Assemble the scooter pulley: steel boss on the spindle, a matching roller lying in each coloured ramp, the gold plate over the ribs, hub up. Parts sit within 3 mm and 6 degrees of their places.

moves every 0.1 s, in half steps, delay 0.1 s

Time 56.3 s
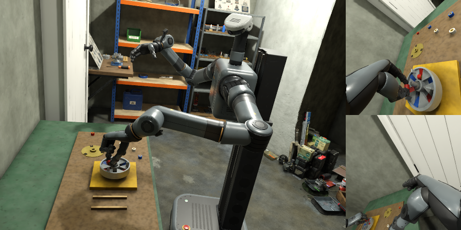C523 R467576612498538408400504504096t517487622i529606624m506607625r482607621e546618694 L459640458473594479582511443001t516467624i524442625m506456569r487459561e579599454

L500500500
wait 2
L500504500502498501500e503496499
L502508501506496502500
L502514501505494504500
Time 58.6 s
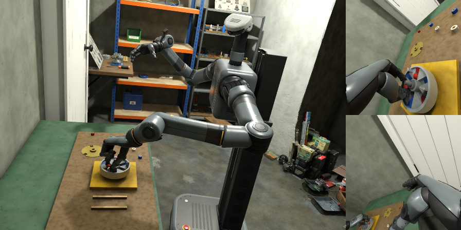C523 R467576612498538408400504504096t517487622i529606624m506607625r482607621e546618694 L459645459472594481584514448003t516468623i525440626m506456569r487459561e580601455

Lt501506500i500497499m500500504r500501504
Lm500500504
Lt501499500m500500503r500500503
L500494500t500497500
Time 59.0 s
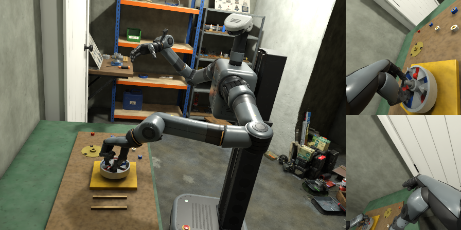C523 R467576612498538408400504504096t517487622i529606624m506607625r482607621e546618694 L459645458472594481584514448011t517474623i525436625m506456573r487460565e580601455

L500486500m500500501
L501472503t500504500i501495500
L504454506499502502500
L516452524497518503500
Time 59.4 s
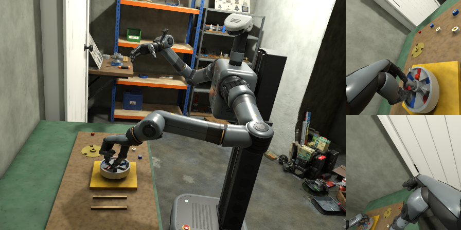C523 R467576612498538408400504504096t517487622i529606624m506607625r482607621e546618694 L459642459472594481584514448010t517472623i525435625m506456574r487460566e581600455

L534468552494540504500
L545490572493552506500m500500501
L550512581494552508500
L550530581496550509500
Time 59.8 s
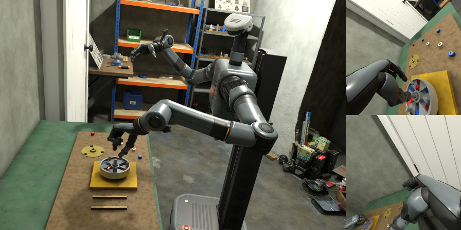C523 R467576612498538408400504504096t517487622i529606623m506607625r482607621e546618694 L465635469464592485568515428016t517476623i525431625m506456575r487460566e585602455

L549538578497550507500e525528513
L550544576497550507500e520526513
L548548575497548507500e519526512
L541544566499542508500e512522512
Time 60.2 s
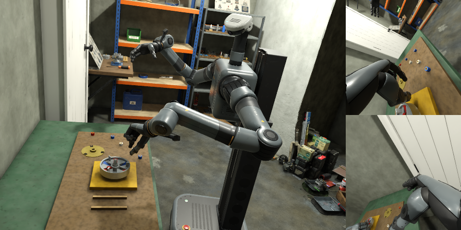C523 R467576612498538408400504504096t517487622i529606624m506607625r482607621e546618694 L475642486454589497536515408016t517476623i525431625m506456575r487460566e591608459

L531538549499534506500
L521528531501522503500
L512518518500510500500
L505510509
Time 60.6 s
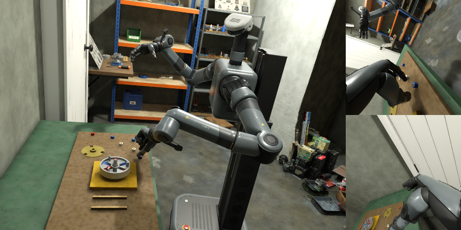C523 R467576612498538408400504504096t517487622i529606624m506607625r482607621e546618694 L482650498451587508511515402016t517476623i525431625m506456575r487460566e593612461

L503506503
hold
hold
hold
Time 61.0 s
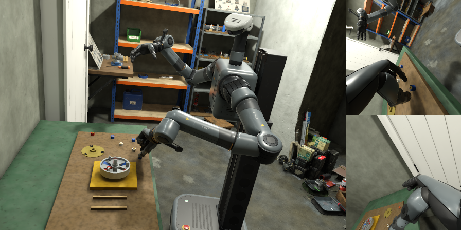C523 R467576612498538408400504504096t517487622i529606624m506607625r482607621e546618694 L483652499451587509509515402016t517476623i525431625m506456575r487460566e593613461

hold
L499504497
L499508497
L501514498
L501516498t500497500i500502500
L501514498t500495500i500504500
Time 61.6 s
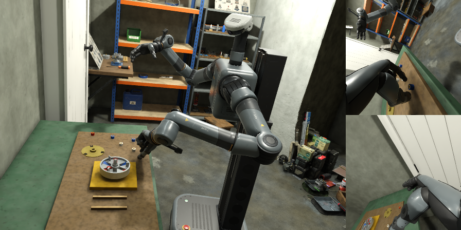C523 R467576612498538408400504504096t517487622i529606624m506607625r482607621e546618694 L483653499451587509510515402016t517476623i525431625m506456575r487460566e593613461

L500510500i500504500
L500508500t500496500i500505500
L500506500t500497500i500505500
Lt500497500i500505500
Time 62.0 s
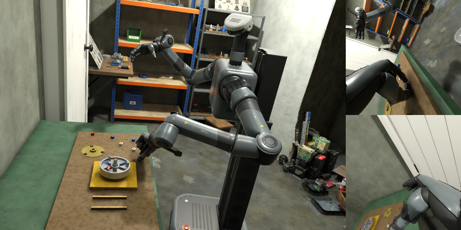C523 R467576612498538408400504504096t517487622i529606623m506607625r482607621e546618694 L483656498451587509510515402009t517471623i525436625m506456575r487460566e594614462

Lt500496500i499505500
Lt501496500i500505500
Lt501499500i500501500
L500500500t502496499i500505498m500500498r500500499
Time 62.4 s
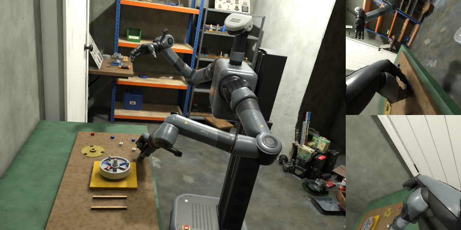C523 R467576612498538408400504504096t517487622i529606624m506607625r482607621e546618694 L483656498451587508510515402004t516469624i525441626m506456575r487460566e594614462

L500494500502498496500t502495499m500500497r500500497
L496484500500492491500t501494499i499506499m500500497
L486482503498480475500i500504499m500500497r500500497
L478484506497466457500t501495499m500500497r500500498
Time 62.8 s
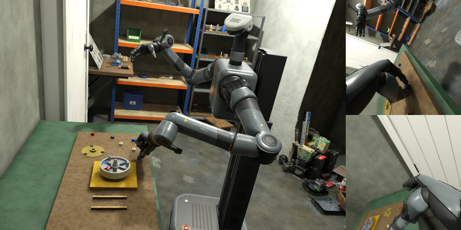C523 R467576612498538408400504504096t517487622i529606624m506607625r482607621e546618694 L482654498456589506515514402003t516468624i525441625m506456572r487460564e593613461

L473488506498460449500i500505498m500500497r500499498e431434468
L472494503503458449500t501496499e425438476
L471498501509458449500
L472500499513458449500
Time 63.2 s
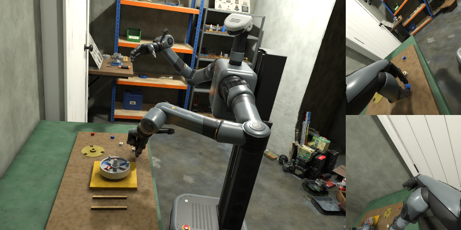C523 R467576612498538408400504504096t517487622i529606623m506607625r482607621e546618694 L478653499492600499546503411003t516468624i525441625m506456569r487459561e578600455

L474502500515458450500
L475506498518458453500
L476510496524458456500
L477514497525460457500
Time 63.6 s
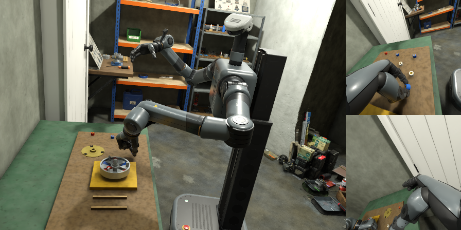C523 R467576612498538408400504504096t517487622i529606624m506607625r482607621e546618694 L473654499527595515571491430003t516469624i525441625m506456569r487459561e564597454

L482514496524466465500
L488514497520474474500
L494512498513484486500
L496510500505494493500
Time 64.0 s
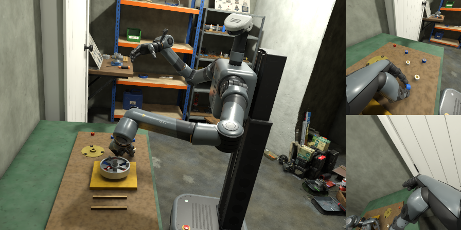C523 R467576612498538408400504504096t517487622i529606624m506607625r482607621e546618694 L470656499543582538582482445003t516469624i525441625m506456569r487459561e557603457

L499506502501498498500
L500504500
hold
hold
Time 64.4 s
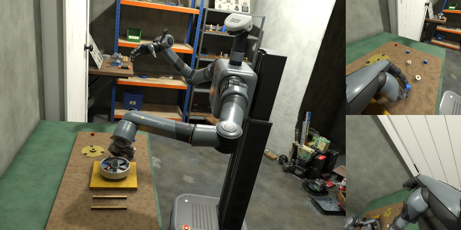C523 R467576612498538408400504504096t517487622i529606624m506607625r482607621e546618694 L470657499544581540583482447003t516469624i525442625m506456569r487459561e556605457

Lt501496499i500503499
Lt500499500i500501500
Lt500501500i500499500
Lt500501500i500498500
Lt500502500i500497500
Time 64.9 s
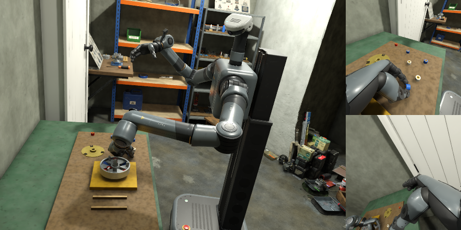C523 R467576612498538408400504504096t517487622i529606624m506607625r482607621e546618694 L470657499544581540583482447005t516470624i525442625m506456569r487459561e556605457

Lt500502500i500496500
Lt501504500i501493501m500500501r500500501
Lt501503500i501492501m500500503r500501503
Lt501501500i501491501m500500504r500501504
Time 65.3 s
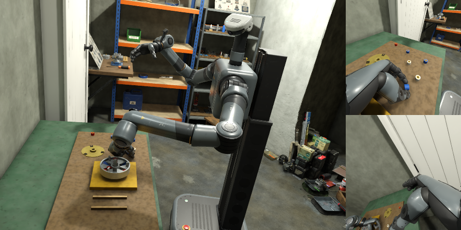C523 R468576612498538408400504504096t517487622i529606624m506607625r482607621e546618694 L470657499544581540583482447008t516473624i525440624m506456569r487459561e557605457

Li501492501m500500504
L500500500t500501500i501491501m500500503r500500502
L499494502497506503500t500501500
L499486502494514508500i501493501r500500501
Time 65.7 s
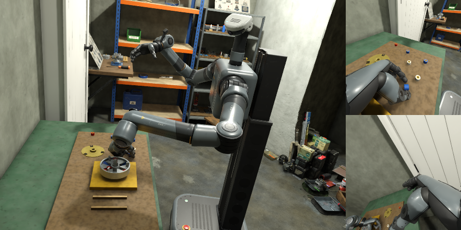C523 R468576612498538408400504504096t517487622i529606624m506607625r482607621e546618694 L470657499543581540583482447013t517474624i525434624m506456574r487460565e557605457

L499480506488532519500i500499500
L500480509480550531500i500504500
L503484508480558537500
L503488508485560539500i500503500
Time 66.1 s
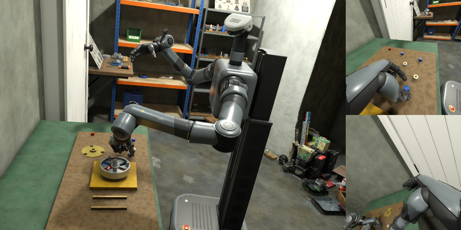C523 R467576612498538408400504504096t517487622i529606623m506607625r482607621e546618694 L470654499539590522570487430016t517475624i526429625m506456574r487460566e555603457

L506488507490560539500
L507490505493558541500
L508492501499558543500e517500496
L510494502504558541500e519506497
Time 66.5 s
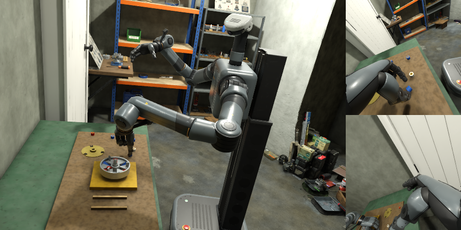C523 R467576612498538408400504504096t517487622i529606624m506607625r482607621e546618694 L470652500514599501536496407014t517475624i525432625m506456574r487460566e556604457

L509496500508558541500e517516501
L508498497513560541500e515524505
L507500494516560538500
L507502494520558535500
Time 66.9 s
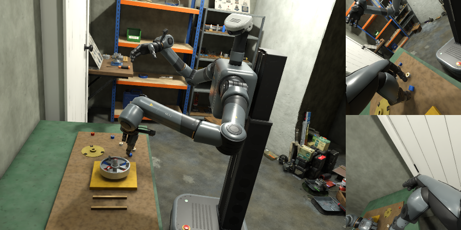C523 R467576612498538408400504504096t517487622i529606624m506607625r482607621e546618694 L471651500483598507491506401014t517475624i525432625m506456574r487460566e560606457

L504502495520548528500
L502504496517538521500
L501504498512526512500
L500504500506514507500
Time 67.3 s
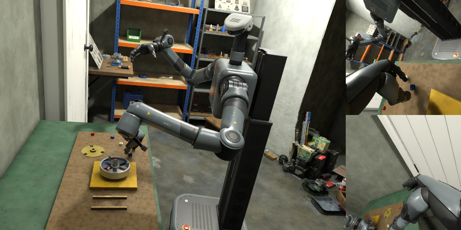C523 R467576612498538408400504504096t517487622i529606624m506607625r482607621e546618694 L471651500469590530454513412014t517475624i525432625m506456574r487460566e559613460

L500504500501506503500
L501504498
hold
hold
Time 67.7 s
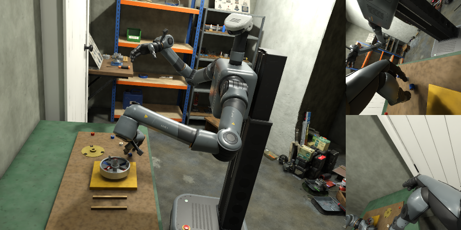C523 R467576612498538408400504504096t517487622i529606624m506607625r482607621e546618694 L471652500468588535448514416014t517475624i525432625m506456574r487460566e558614461

hold
L503506499500498500500
L503510497t500496500i500504500
L503514497500498500500t500494500i499506500
L503514497t500494500i499506500
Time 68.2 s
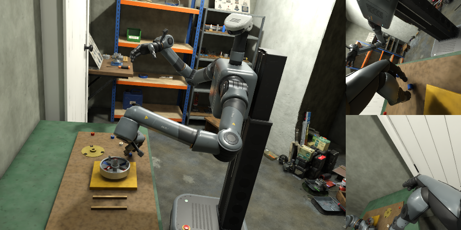C523 R467576612498538408400504504096t517487622i529606624m506607625r482607621e546618694 L472653499468588534449514415013t517474624i525433625m506456574r487460566e559615461

L503512499t500494500i499506500
L500508500t500494500i499506500
Lt500495500i499507500
Lt501498499i500503499
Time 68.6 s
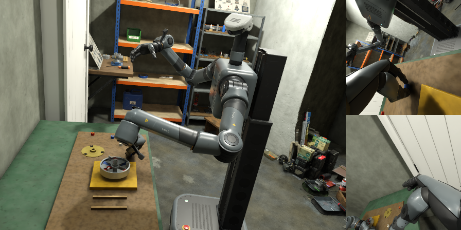C523 R467576612498538408400504504096t517487622i529606624m506607625r482607621e546618694 L472655499468588534449514415002t517467624i525441626m506456574r487460566e559616461

Lt501496498i500505497m500500498r500500498
Lt501495498m500500497r500500497
L500498500m500500497
L499490497500498500500i500504499m500500497r500500497
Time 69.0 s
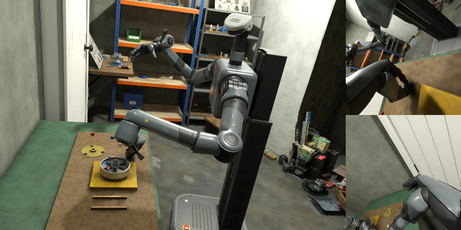C523 R467576612498538408400504504096t517487622i529606624m506607625r482607621e546618694 L472656499468588534449514415001t516466624i525442625m506456573r487459565e559616461

L497478492500496500500
L489464476499488497500
L482454457495480496500
L474446439494476493500e493462486
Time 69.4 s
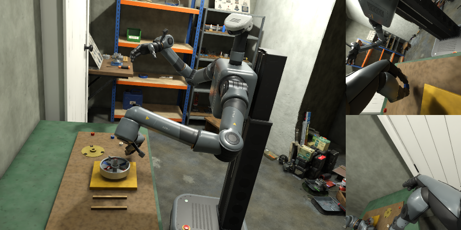C523 R467576612498538408400504504096t517487622i529606624m506607625r482607621e546618694 L471651497467589532453515413001t516466623i525441625m506456570r487459562e559614460

L467442425494472493500
L464444417494470493500
L463452414495468491500
L466472418495468491500
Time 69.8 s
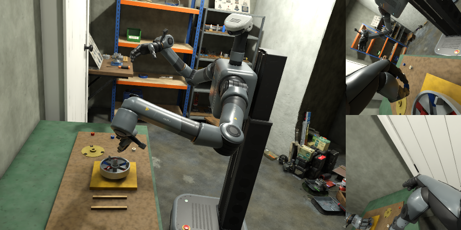C523 R467576612498538408400504504096t517487622i529606624m506607625r482607621e546618694 L464639480466592522473512405001t516466623i525441625m506456570r487460562e557606458

L469494425495472491500
L480512452495484496500
L491524481498494499500
L498520495
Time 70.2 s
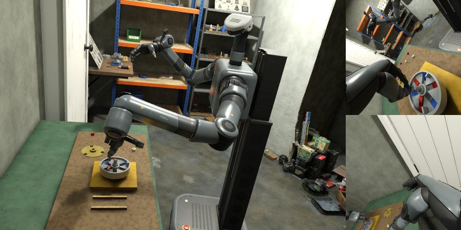C523 R467576612498538408400504504096t517487622i529606624m506607625r482607621e546618694 L458637465469594513492511401001t516466623i525441625m506456570r487460562e551603458

L501512498
L502506501
hold
hold
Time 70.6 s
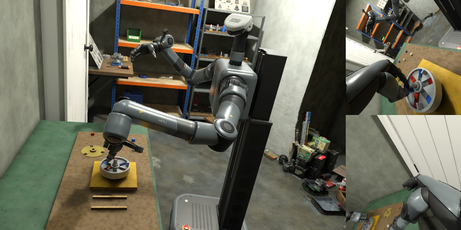C523 R467576612498538408400504504096t517487622i529606624m506607625r482607621e546618694 L458640464468594513493511401001t516466623i525441625m506456570r487460562e551604459

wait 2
L498504499
L498510499
L499514497
L499514497
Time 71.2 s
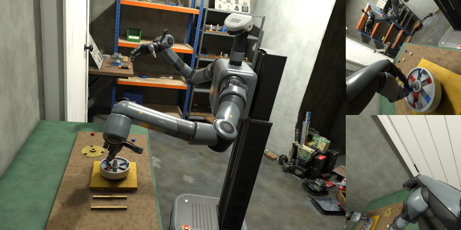C523 R467576612498538408400504504096t517487622i529606624m506607625r482607621e546618694 L458641464468594512493511401001t516466623i525441625m506456570r487460562e551605459

L500514500
L500512500e503498499
L500508500
hold
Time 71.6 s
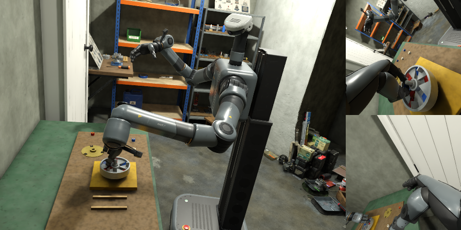C523 R467576612498538408400504504096t517487622i529606624m506607625r482607621e546618694 L458644464468594513493511401001t516466623i525441625m506456570r487460562e551605459

L502502501
hold
hold
hold
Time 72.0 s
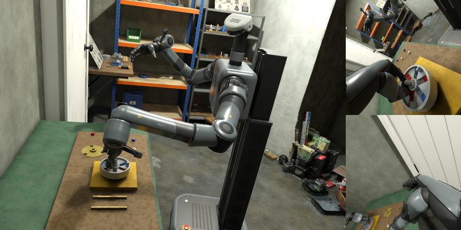C523 R467576612498538408400504504096t517487622i529606624m506607625r482607621e546618694 L458644464468594513493511401001t516466623i525442625m506456570r487460562e551605459

hold
hold
hold
hold
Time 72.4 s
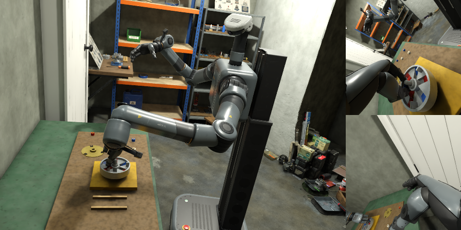C523 R467576612498538408400504504096t517487622i529606624m506607625r482607621e546618694 L458644464468594513493511401001t516466623i525442625m506456570r487460562e551605459

Lt501498499i500502499
Lt500501500i500501500
Li500499500
Lt500502500i500498500
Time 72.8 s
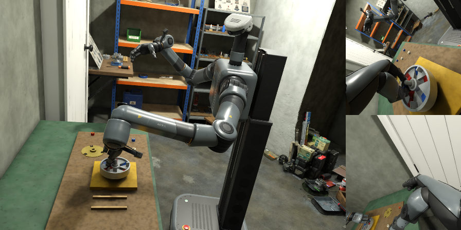C523 R467576612498538408400504504096t517487622i529606624m506607625r482607621e546618694 L458644464468594512493511401001t516467623i525441625m506456570r487460562e551605459

Lt500502500i500497500
Lt500503500i500497500
Lt501504500i501496500
Lt501505500
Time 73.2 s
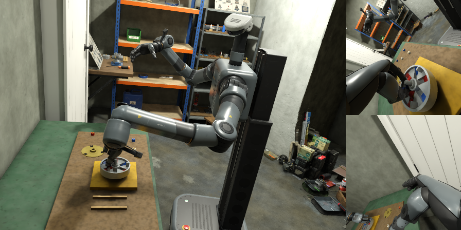C523 R467576612498538408400504504096t517487622i529606624m506607625r482607621e546618694 L458645464468594512493511401004t515468623i525439625m506456570r487460562e551605459

Li500497500
Lt501505501i500499500
L501496498
L501486498i500501500
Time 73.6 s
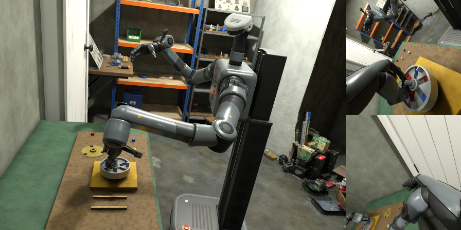C523 R467576612498538408400504504096t517487622i529606624m506607625r482607621e546618694 L458645464468594512493511401008t515470623i525436625m506456570r487460562e551605459

L499472506502498501500t502510501i500495500m500500502r500500502
L496458524501496503500t501506500m500500504r500500504
L492462553500492504500t500502500
L489480585502488505500m500500503r500500503
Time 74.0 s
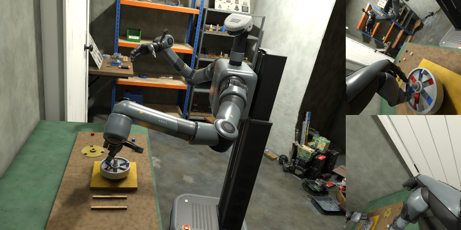C523 R467576612498538408400504504096t517487622i529606624m506607625r482607621e546618694 L457639466467594512494511401017t517478624i525433625m506456572r487460564e552604458

L488500604503484508500t500498500e528514497
L485512609503484508500e524516500
L485518609503486508500e514516502
L484522611502488510500e507516503
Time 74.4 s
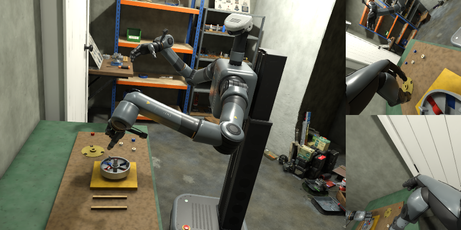C523 R467576612498538408400504503096t517487622i529606624m506607625r482607621e546618694 L454638487462592509504512401016t517476624i526431625m506456575r487460567e557606457

L484526611502488510500
L485528609503486508500
L486530607503486508500
L486532607500486509500
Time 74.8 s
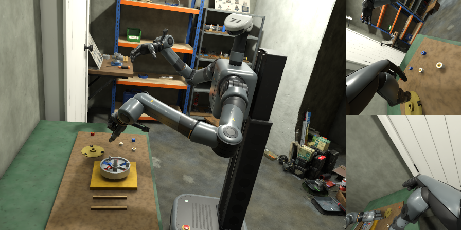C523 R467576612498538408400504504096t517487622i529606624m506607625r482607621e546618694 L451643510456590506513513402016t517476624i526431625m506456575r487460567e557609459

L488528597500488509500
L490524578501490507500
L492520553502494505500
L496514529
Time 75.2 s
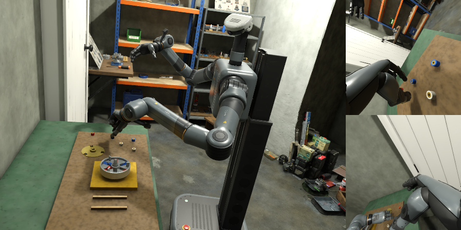C523 R467576612498538408400504504096t517487622i529606624m506607625r482607621e546618694 L448649531451587502522515403016t517476624i526431625m506456575r487460567e552616463

L499508513
L500506504
L499502502
hold
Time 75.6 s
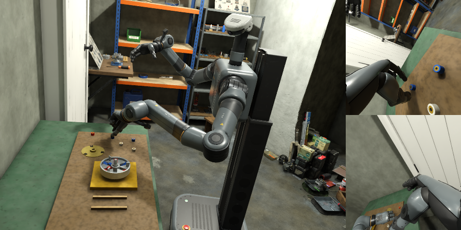C523 R467576612498538408400504504096t517487622i529606624m506607625r482607621e546618694 L447651535450587503522516404016t517476624i526431625m506456575r487460567e550618465

hold
hold
L500506500
L500510500
L498514499
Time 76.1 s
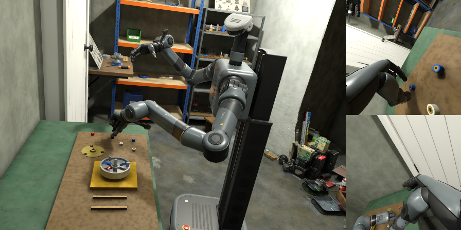C523 R467576612498538408400504504096t517487622i529606624m506607625r482607621e546618694 L447652535450587503522516404016t517476624i526431625m506456575r487460567e550619465

L498518499t500497500i500502500
L500516500t500495500i500504500
L502512501i500504500
L500508500t500496500i500504500
